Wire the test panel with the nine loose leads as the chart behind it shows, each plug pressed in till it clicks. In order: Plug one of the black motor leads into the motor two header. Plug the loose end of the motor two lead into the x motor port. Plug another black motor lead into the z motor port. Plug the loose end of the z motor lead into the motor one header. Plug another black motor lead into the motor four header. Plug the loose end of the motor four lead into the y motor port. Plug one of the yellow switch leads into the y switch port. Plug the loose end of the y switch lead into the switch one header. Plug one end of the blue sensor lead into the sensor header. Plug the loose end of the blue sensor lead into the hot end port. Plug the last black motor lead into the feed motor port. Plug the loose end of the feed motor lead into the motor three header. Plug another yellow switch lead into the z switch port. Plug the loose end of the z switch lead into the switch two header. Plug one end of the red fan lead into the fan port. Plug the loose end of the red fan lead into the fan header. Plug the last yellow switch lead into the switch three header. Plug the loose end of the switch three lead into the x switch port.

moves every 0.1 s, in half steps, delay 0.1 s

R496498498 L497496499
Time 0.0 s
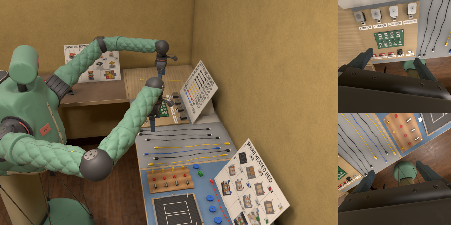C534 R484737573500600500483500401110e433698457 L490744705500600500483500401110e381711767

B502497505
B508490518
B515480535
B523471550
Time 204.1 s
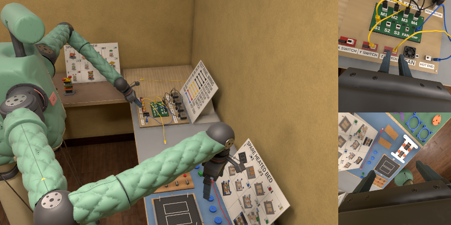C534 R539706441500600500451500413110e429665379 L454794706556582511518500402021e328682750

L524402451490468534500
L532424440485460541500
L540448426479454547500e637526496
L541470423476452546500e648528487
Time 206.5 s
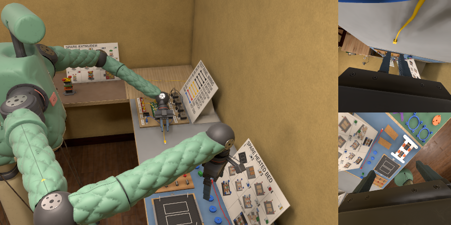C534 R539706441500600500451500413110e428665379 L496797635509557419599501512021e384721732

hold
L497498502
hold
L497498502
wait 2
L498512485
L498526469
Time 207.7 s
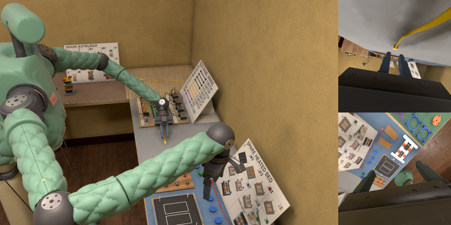C534 R539706440500600500451500413110e428665379 L496805627510557419599500512021e387726729

L498518492
hold
L498500501
L498500501500500500478
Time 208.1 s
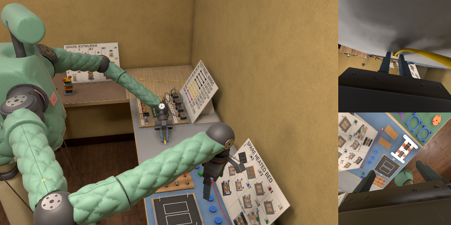C534 R539706441500600500451500413110e428665379 L496809625511557419599500513021e388728727

hold
hold
hold
hold
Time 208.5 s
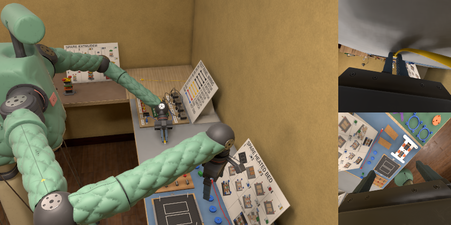C534 R539706441500600500451500413110e428665379 L496809625510557419599500512011e388729727

hold
L497474511502500499500
L495444524504504500500
L492412546514514501500
L488402563526526501500e523418524
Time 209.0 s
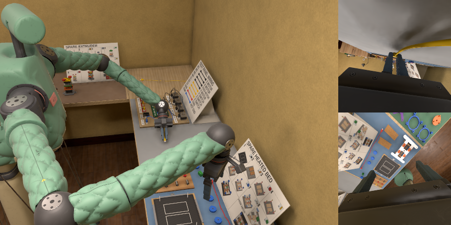C534 R539706441500600500451500413110e428665379 L496804627510558419599500512010e387725729

L487402580537536499500
L487410589543542498500
L486426594547546493500
L484438600549548489500
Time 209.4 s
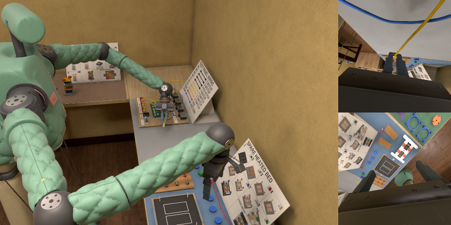C534 R539706440500600500451500413110e428665379 L494785642493576435599499488010e390707735

L482452603549550485500e512440509
L481464602549550481500e502448511
L479470603549550476500e488454514
L477476604547550473500e472460519
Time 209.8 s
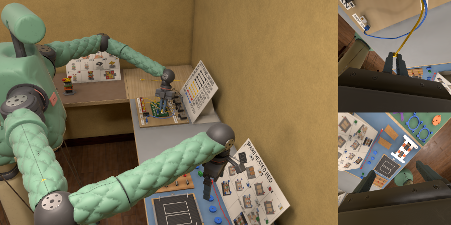C534 R539706441500600500451500413110e428665379 L491775662486594469589498455010e389694738

L477480604544550467500
L477484604539550463500
L473486608535550461500
L472490609531548458500
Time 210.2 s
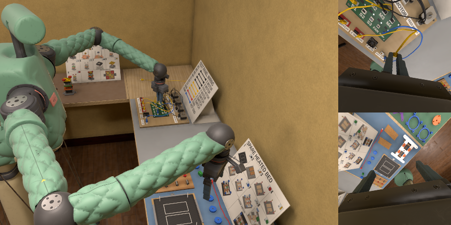C534 R539706441500600500451500413110e428665379 L487771684504600502567499426010e377687744

L470502611526546457500e387482525
L467518610521546457500
L466546596516542460500
L465576583511536463500
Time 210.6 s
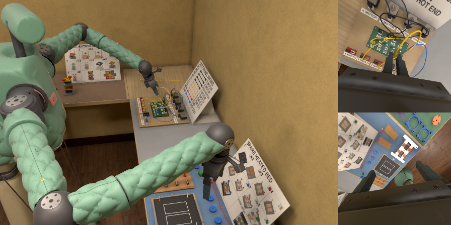C534 R539705441500600500451500413110e428665379 L481772706536592514538500407010e351682749

L474590555505524474500
L482594536504514484500
L492582514502506492500
L495558503
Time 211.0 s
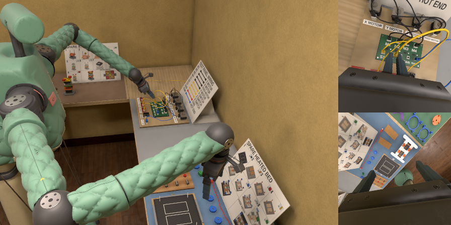C534 R539706441500600500451500413110e429665379 L475789719556582511518500402010e339684750

L497528499
hold
hold
hold
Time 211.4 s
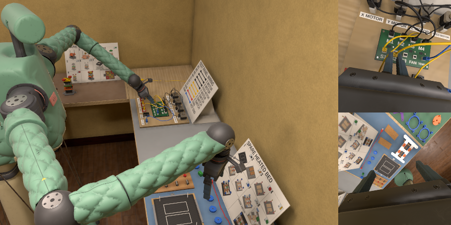C534 R539706441500600500451500413110e429665379 L475798720557582511518500402010e341687750

hold
hold
hold
L501498497
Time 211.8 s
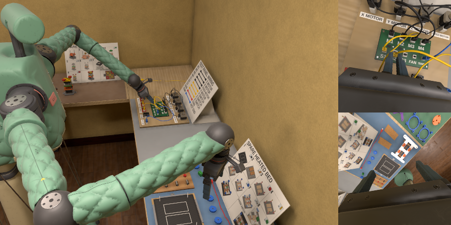C534 R539706441500600500451500413110e429665379 L475797720557582511518500402010e341687750

hold
hold
hold
hold
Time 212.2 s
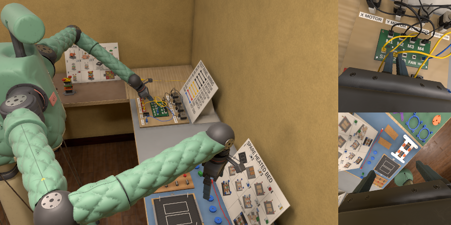C534 R539706441500600500451500413110e429665379 L475798720557582511518500402010e341687750

hold
hold
hold
hold
L507502500
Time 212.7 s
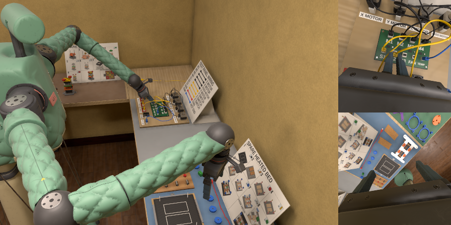C534 R539706441500600500451500413110e429665379 L475798720557582511518500402010e341687750

L515508503498502501500e531506498
L513512502e533508497
L505512501500500500500e524508497
L497514499
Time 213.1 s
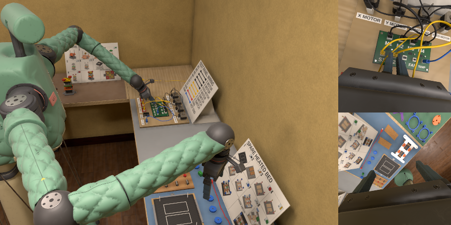C534 R539706441500600500451500413110e429665379 L478800720556582509517500401010e344687749

L498512501
L496510505
L495510508
L496510500
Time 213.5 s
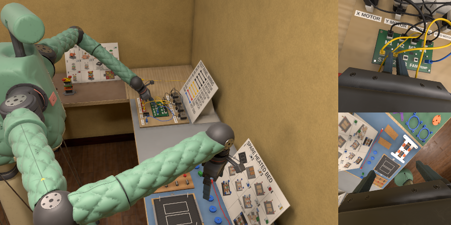C534 R539706441500600500451500413110e429665379 L478802720557581509517499401010e345688749

L498512492
L496514498
L494514506
L493514504
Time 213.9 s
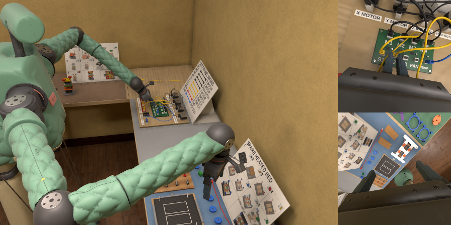C534 R539706441500600500451500413110e429665379 L478803720557581510518500402010e346689749

L494516501
L495516499
hold
L496506500
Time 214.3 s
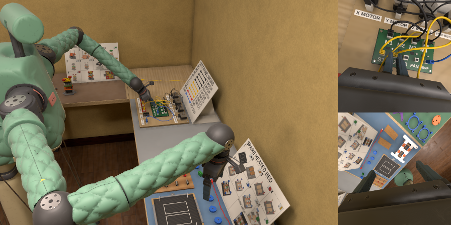C534 R539706440500600500451500413110e429665379 L478803720558581510518500402010e346689749

L497498499
L497496499
hold
hold
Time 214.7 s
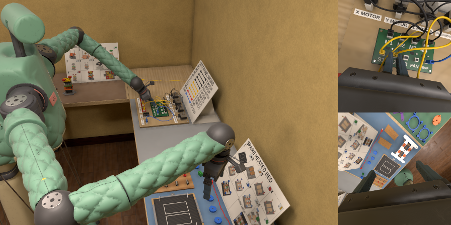C534 R539706441500600500451500413110e429665379 L478803720556582510518500402010e346689749

hold
L497496499500500500511
hold
hold
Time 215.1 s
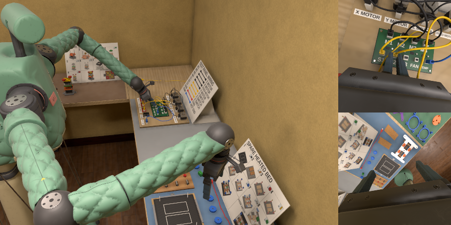C534 R539706441500600500451500413110e429665379 L478803720556582510518500402016e346689749

hold
L496496500
L485490497
L475480496
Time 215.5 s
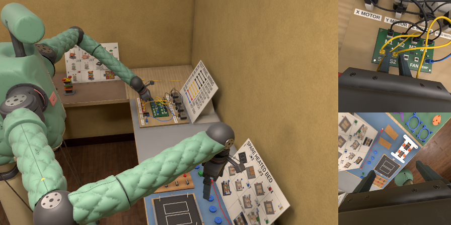C534 R539706441500600500451500413110e429665379 L477802720556582510518500402021e345689749

L474452495
L482424490
L502406464501504502500
L522406434500510504500
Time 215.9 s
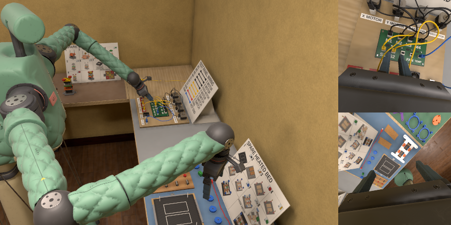C534 R539706441500600500451500413110e428665379 L473791718556582510518500402021e339685750

L536416407502516511500e553496499
L545430395503518512500e579502496
L550442385504522514500e597508492
L551456377505526516500e615510486
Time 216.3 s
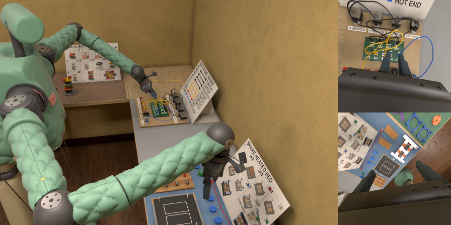C534 R539706441500600500451500413110e429665379 L482775699551586505506502400021e345683750

L551470377506528518500
L550482380507528517500
L549492378508528518500
L552496375511530519500e652514450
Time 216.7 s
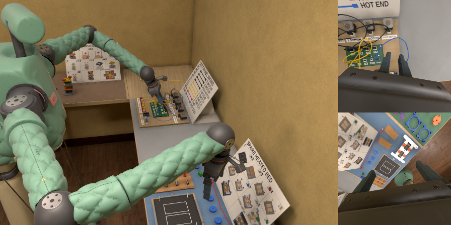C534 R539706441500600500451500413110e429665379 L493770673541591500485506401021e368685746

L553498376511532519500e655508439
L551500377513532518500e651502432
L549500378515532517500e647502423
L549500383515532517500e643504411
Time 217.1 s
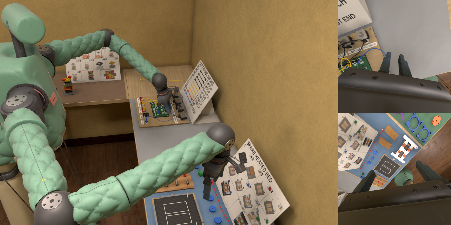C534 R539706441500600500451500413110e428665379 L504770647527596501462511408021e398686735

L550498385516532516500e638502403
L549500386518532515500e633500394
L551498386519532512500e626496387
L553496385519532512500e620498376
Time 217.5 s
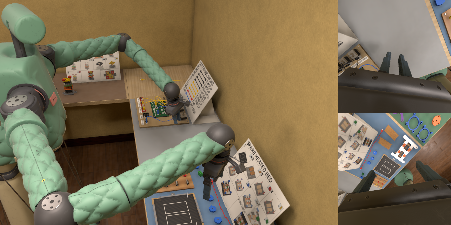C534 R539706440500600500451500413110e428665379 L515771622517598508440516422021e426686717

L554500383519532509500e615498365
L552504384521530508500
L554510383522530506500
L551516386521528504500e585508348
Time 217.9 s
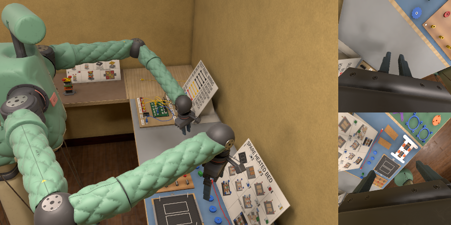C534 R539706440500600500451500413110e428665379 L528771597512597519423521440021e449684691

L552526388519528505500e575516343
L554530387520526502500e564522337
L554540390519524501500e554532331
L554544390518524499500e541536332
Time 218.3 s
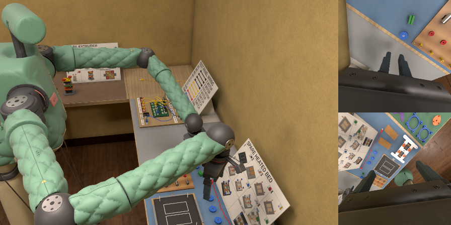C534 R539706440500600500451500413110e428665379 L540778573513594531412526460021e464685661

L553548392515522498500e530544329
L552548395512518497500e516550333
L550548399512516497500e503554331
L542542410510514497500e495554341
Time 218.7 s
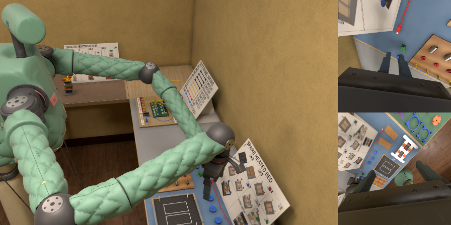C534 R539706440500600500451500413110e428665379 L551789550518590539407529477021e471692629

L533534425505510497500e488550361
L525524448e485544388
L513512479
L502502496
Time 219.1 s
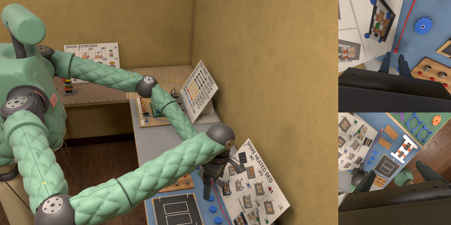C534 R539706440500600500451500413110e428665379 L558796535521588542406530483021e470699605

hold
hold
hold
L497498499
